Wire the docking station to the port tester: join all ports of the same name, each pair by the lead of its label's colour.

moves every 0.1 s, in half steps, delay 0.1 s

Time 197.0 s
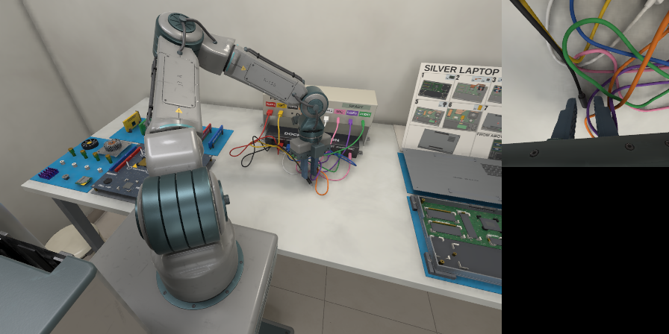C540 R538630395506599487591500541022e456533400

R479504521524494512500e520464487
R480508520533492517500e542452483
R490514513536492518500e561458484
R498516507536490518500
R500516500535492516500
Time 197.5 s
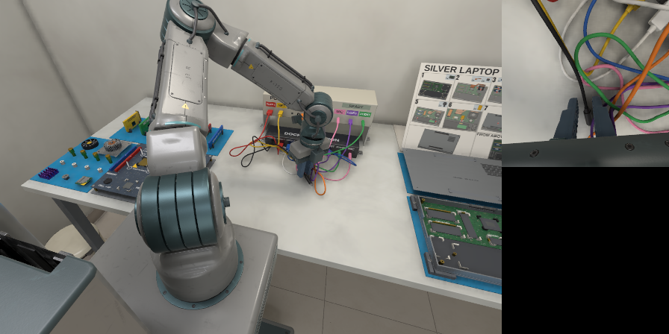C540 R535632398494599510589500546018e463526397

R504512492523494510500
R508506487509498506500
R508502484
R510502483
R508500487
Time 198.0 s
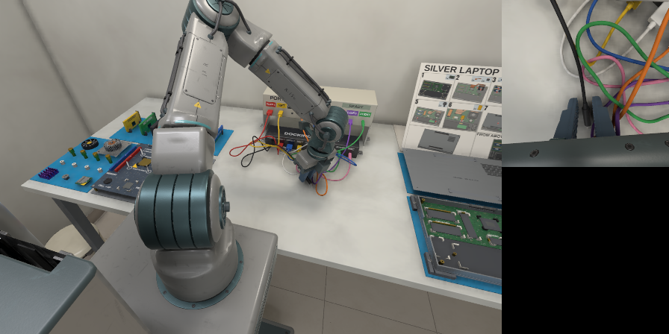C540 R536634397487596523587500549018e476523395

hold
hold
hold
hold
R500500500500500500482
hold
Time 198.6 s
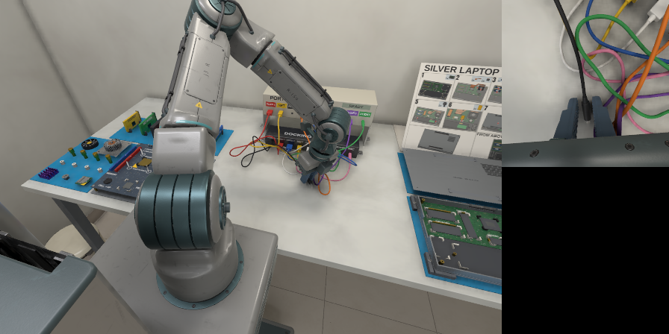C540 R537634395487596523587500549018e477523395

hold
hold
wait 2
R490498493
R478492487
R459484479
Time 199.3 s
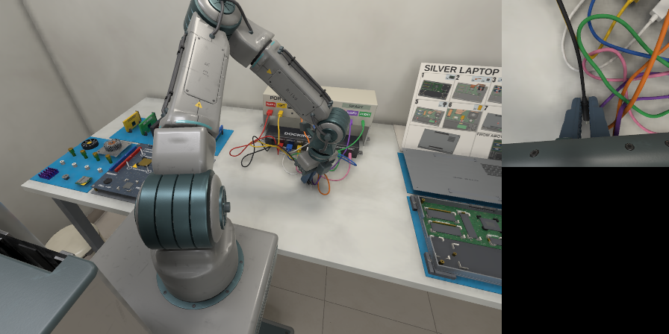C540 R536634394487596523587500549009e477522395

R445480474e457468483
R437478470e449466479
R440474470499498498500
R460452480497488500500
R483428490496476498500
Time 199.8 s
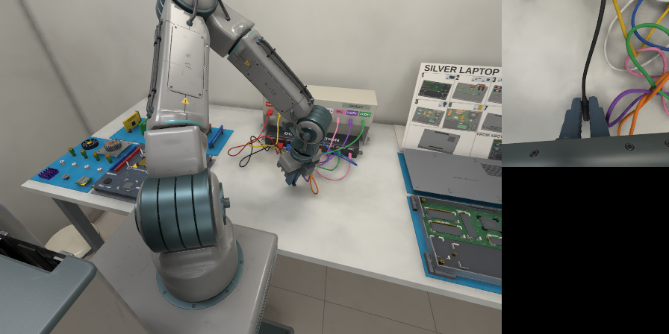C540 R522628388488597523586499550009e466514390

R499404498492454496500e460446450
R502396506490434493500e454452449
R502408526489424488500e457466460
R506430548490420487500e467482477
R509460568492420486500e480500497
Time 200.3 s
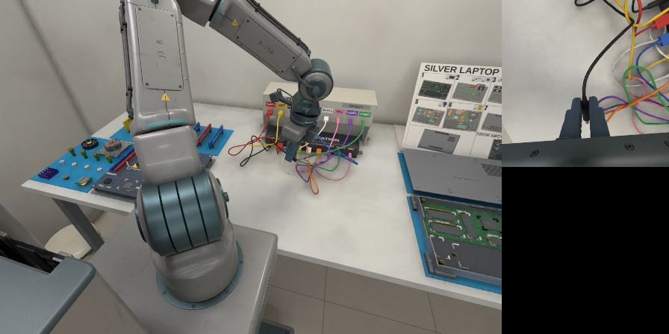C540 R521605390486599509553499585009e456502378

R512484579495420486500e490512510
R512498582498420484500
R512500582501420484500
R512500582504422485500
R513502583504422485500e507510512
